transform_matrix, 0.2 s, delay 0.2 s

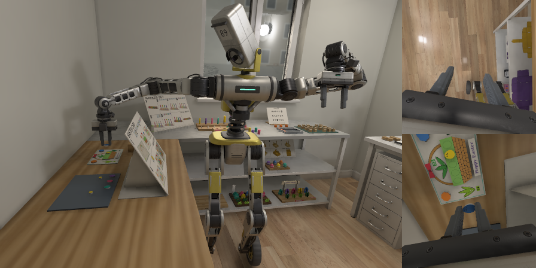R 45 -692 111, 0 0 -100, -12 99 0, 24. L 346 269 383, 34 -6 -94, -17 -99 0, 60. Base. Camera 1126 -290 495, -95 7 -29, 7 100 4
right matrix: -0.993 -0.117 0.005 0.045 -0.117 0.993 -0.003 -0.692 -0.004 -0.004 -1.000 0.111; gripper: 0.024
left matrix: 0.926 -0.172 0.337 0.346 -0.161 -0.985 -0.061 0.269 0.342 0.003 -0.940 0.383; gripper: 0.060
base: 0.000 0.000 0.000

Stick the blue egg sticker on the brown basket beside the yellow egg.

right matrix: -0.993 -0.116 0.003 -0.040 -0.116 0.993 -0.004 -0.718 -0.003 -0.004 -1.000 0.081; gripper: 0.019
left matrix: 0.926 -0.172 0.337 0.346 -0.161 -0.985 -0.061 0.269 0.343 0.002 -0.939 0.384
